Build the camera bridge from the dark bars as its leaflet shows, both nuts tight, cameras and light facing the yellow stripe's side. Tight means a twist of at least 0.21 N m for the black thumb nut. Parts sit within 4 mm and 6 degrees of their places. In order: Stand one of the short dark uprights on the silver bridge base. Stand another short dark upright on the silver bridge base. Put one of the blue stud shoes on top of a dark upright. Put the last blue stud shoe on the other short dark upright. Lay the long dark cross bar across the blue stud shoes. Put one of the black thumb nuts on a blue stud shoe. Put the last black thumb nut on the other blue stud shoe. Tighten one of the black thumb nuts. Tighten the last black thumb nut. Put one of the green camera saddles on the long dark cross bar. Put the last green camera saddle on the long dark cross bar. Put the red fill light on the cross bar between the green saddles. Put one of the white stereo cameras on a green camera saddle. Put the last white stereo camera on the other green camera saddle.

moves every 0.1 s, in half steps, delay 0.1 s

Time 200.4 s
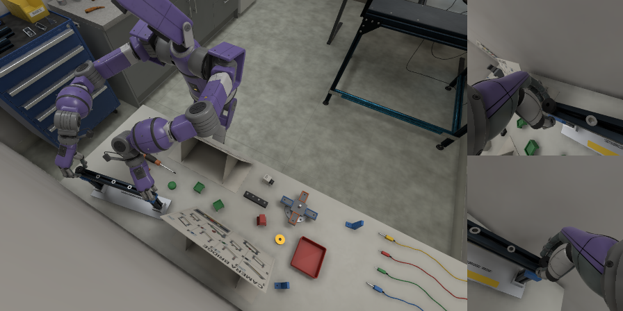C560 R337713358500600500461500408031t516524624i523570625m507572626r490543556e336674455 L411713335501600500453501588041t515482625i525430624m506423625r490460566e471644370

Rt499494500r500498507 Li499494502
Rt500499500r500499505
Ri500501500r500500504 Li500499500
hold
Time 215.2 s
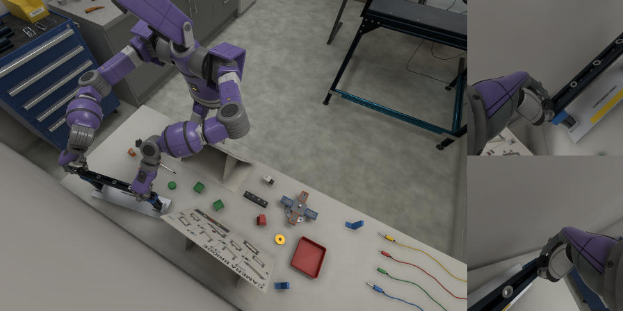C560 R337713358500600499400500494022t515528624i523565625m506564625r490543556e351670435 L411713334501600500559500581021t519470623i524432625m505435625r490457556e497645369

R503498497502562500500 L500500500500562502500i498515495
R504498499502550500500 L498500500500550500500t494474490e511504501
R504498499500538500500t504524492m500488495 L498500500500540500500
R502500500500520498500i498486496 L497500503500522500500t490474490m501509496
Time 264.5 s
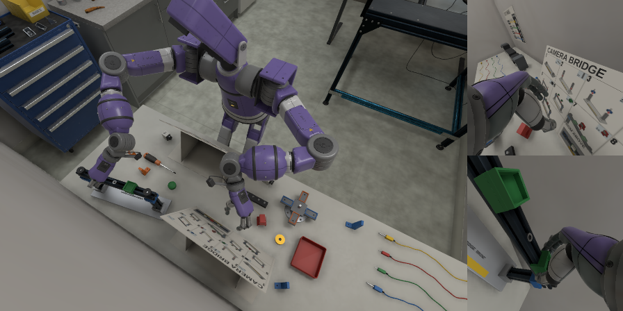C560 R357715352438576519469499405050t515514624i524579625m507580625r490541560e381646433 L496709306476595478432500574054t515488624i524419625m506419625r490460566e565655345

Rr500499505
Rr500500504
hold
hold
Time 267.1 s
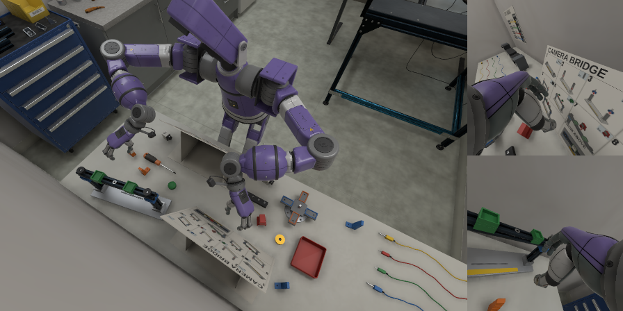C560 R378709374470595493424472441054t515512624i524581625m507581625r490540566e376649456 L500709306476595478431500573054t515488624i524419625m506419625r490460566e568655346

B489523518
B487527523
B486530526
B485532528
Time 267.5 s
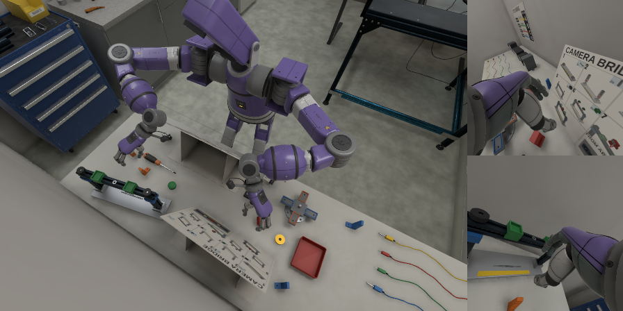C560 R396709366470595491428471436054t515512624i524581625m507581625r490540566e389649447 L523709306478595476427500568054t515488624i524419625m506419625r490460566e588655350

B484534529
B483535530
B483535530
B484533528
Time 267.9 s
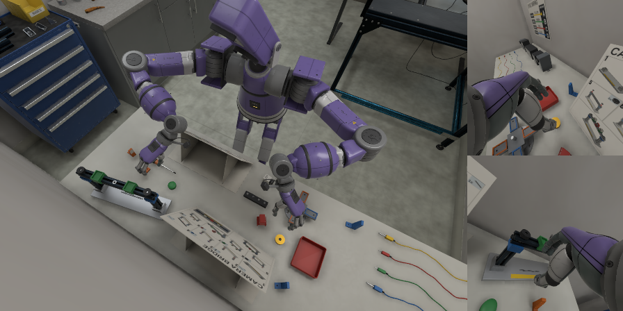C560 R418709357471595488434471431054t515512624i524581625m507581625r490540566e406649436 L549709307480595475422500562054t515488624i524419625m506419625r490460566e614655357

B486531526
B487528524
B489523520
B491518516
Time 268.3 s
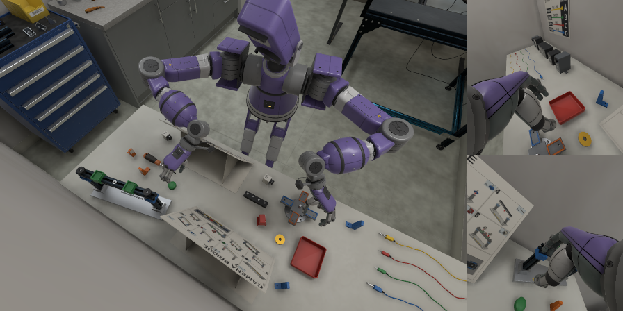C560 R443709349472595486440471426054t515512624i524581625m507581625r490540566e421649429 L577709311481595473417499555054t515488624i524419625m506419625r490460566e634655365

B494513511
B497507506
B500503503
B504505504
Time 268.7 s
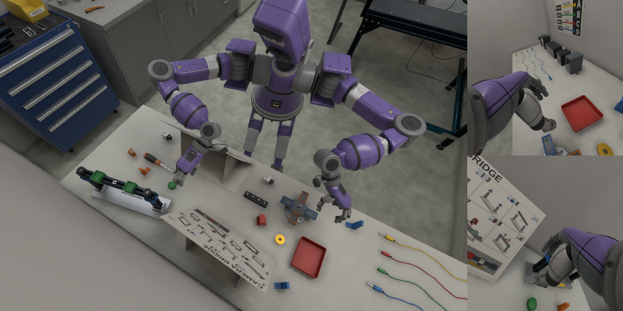C560 R449709348472595485441471424054t515512624i524581625m507581625r490540566e426649426 L584709312482595473415499553054t515488624i524419625m506419625r490460566e640655367

B508511509
B512517515
B516523519
B519528523
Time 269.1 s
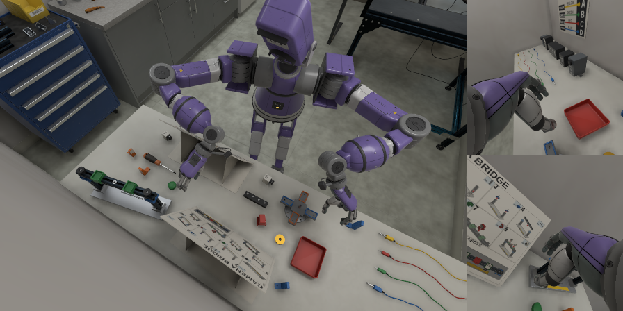C560 R456709340473595484444471422054t515512624i524581625m507581625r490540566e432649415 L593709308483595472414500551054t515488624i524419625m506419625r490460566e649655364

B522532527
B523534529
B525536530
B525536530
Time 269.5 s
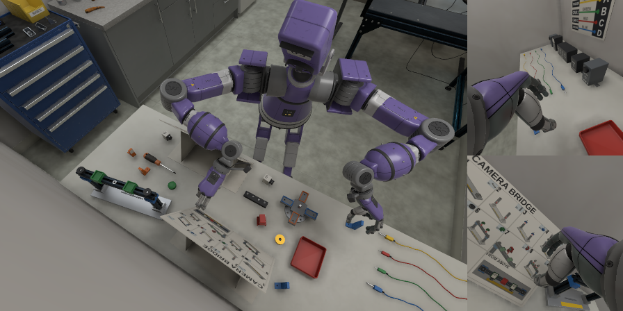C560 R477709319474595482450471418054t515512624i524581625m507581625r490540566e448649392 L616709300486595471410500543054t515488624i524419625m506419625r490460566e668655360

B525535530
B523533529
B521531526
B519527523
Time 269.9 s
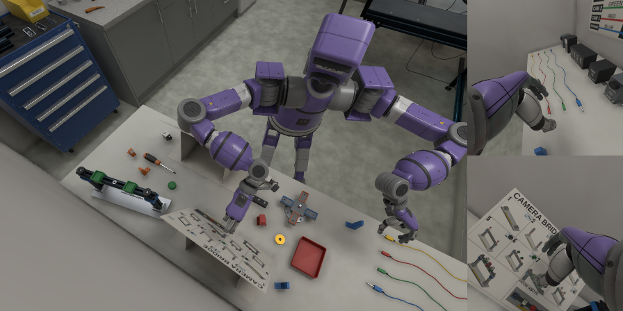C560 R502709300476595480458471414054t515512624i524581625m507581625r490540566e466649370 L642709292488595470406499535054t515488624i524419625m506419625r490460566e687655357

B516523519
B512517515
B508511510
B504505505
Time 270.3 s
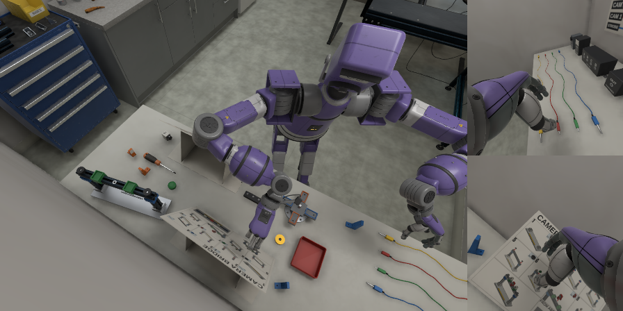C560 R519709288477595479463471412054t515512624i524581625m507581625r490540566e476649359 L659709289490595469405499530054t515488624i524419625m506419625r490460566e698655357

hold
hold
hold
hold
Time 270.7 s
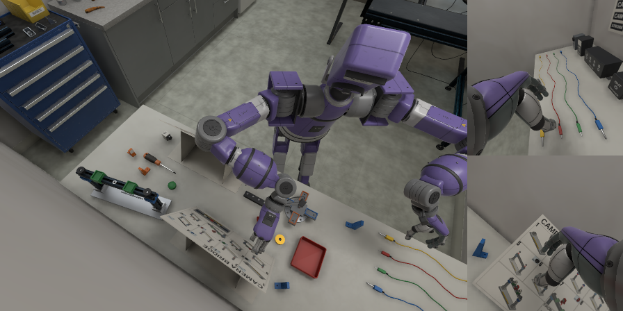C560 R519709288477595479463471412054t515512624i524581625m507581625r490540566e476649359 L659709289490595469405500530054t515488624i524419625m506419625r490460566e698655357

hold
R500500502500506498500t500497500i500503500m500503500
R501500506500514498500
R505502511501528496500
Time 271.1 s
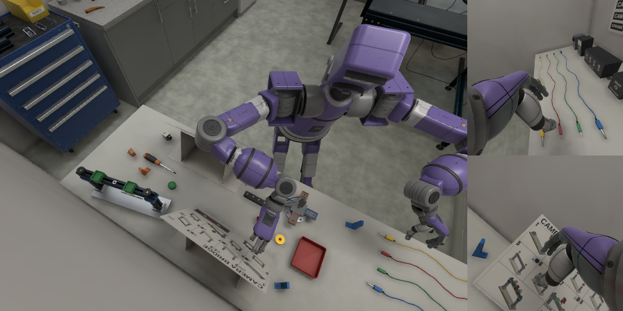C560 R519709289477595479460471413057t515511624i524583625m507583625r490540566e477649357 L659709289490595469405500530054t515488624i524419625m506419625r490460566e698655357

R508502515500540492500
R508504516499550490500
R509504520499556488500
R510508522497560488500e541496458
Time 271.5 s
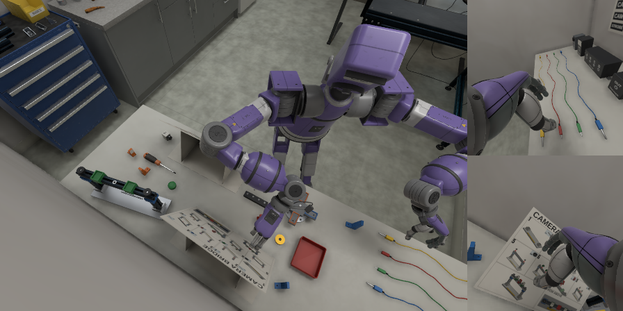C560 R520710292478597486433475430059t515510624i524584625m507584625r490540566e484650349 L659709289490595469404500530054t515488624i524419625m506419625r490460566e698655357

R510510522496560491500e547478459
R510510522494560491500e548468463
R508512523494558491500e546466470
R508514523494560491500e543466474
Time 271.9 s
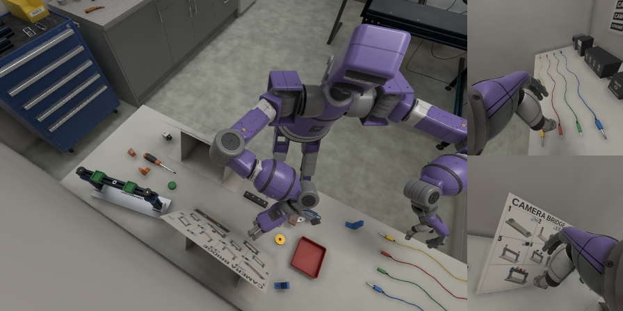C560 R523712297481598491408479467060t515510624i524584625m507584625r490540566e494645342 L659709289490595469404500530054t515488624i524419625m506419625r490460566e698655357

R508514523492560492500e547468475
R510518524490560492500e538482480
R510516522488558495500e527506483
R508520523491558496500e519508487
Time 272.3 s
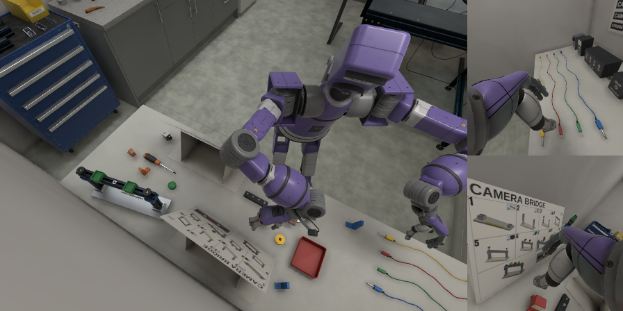C560 R525715303483598492402484512060t515510624i524584625m507584625r490540566e501641337 L659709289490595469404500530054t515488624i524419625m506419625r490460566e698655357

R508524525489558497500e523506486
R510526524487558499500e516508490
R510528524489558499500
R510528522487560499500
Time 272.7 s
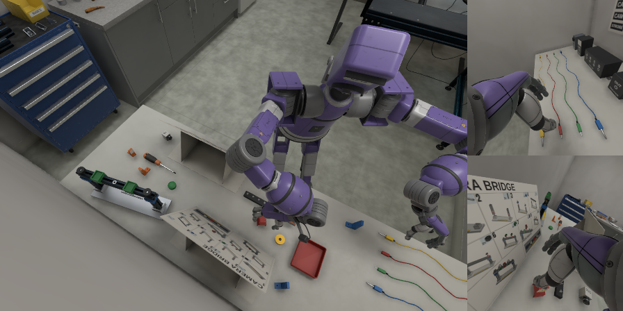C560 R527721308481598491417489554060t515510624i524584625m507584625r490540566e505644335 L659709289490595469405500530054t515488624i524419625m506419625r490460566e698655357

R510532522488560503500
R510532524488558503500
R512534522489558505500
R510538522489560507500
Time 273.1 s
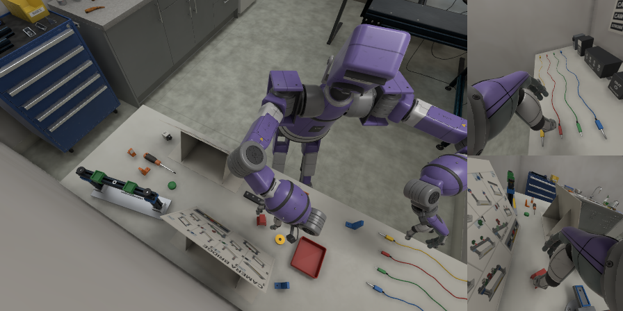C560 R529728314474596492454495589060t515510624i524584625m507584625r490540566e505651334 L659709289490595469405500530054t515488624i524419625m506419625r490460566e698655357

R510538522491556506500
R509534520493552506500
R508530516493546506500
R507522511495532503500
